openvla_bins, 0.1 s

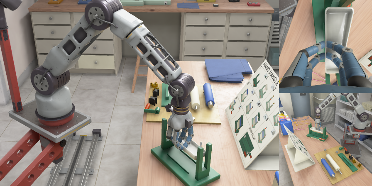R 155 196 1377, 3 87 49, 84 -29 46, 0, tips 18 -5 146, 18 7 146, -18 7 146, -18 -6 145. Base. Camera 947, -1 -88 -47

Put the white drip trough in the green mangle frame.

128 138 134 128 128 128 0 128 128 128 128 128 128 128 128 128 128 128 128 128 128 128
